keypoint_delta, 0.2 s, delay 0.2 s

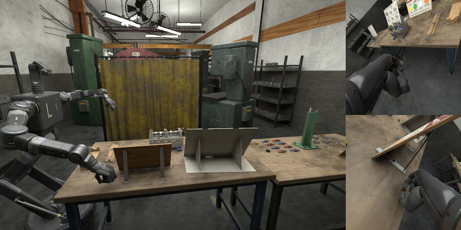R -349 568 744, 0 100 0, 97 0 23, 2, tips 18 34 106, 18 58 108, 6 44 64, -10 41 57, -22 41 52. L -625 386 1605, 5 100 -4, -85 7 52, 12, tips 17 -28 107, 18 -66 108, 6 -43 74, -10 -40 66, -22 -39 60. Base. Camera 590, 0 26 97, 100 1 0

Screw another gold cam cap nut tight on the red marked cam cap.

R500393500505500501496500499t500505498i501495497m500501499r500502498l500501499 L500500500496500502504500497t500500500i500500500m500499499l500500500 B500500500
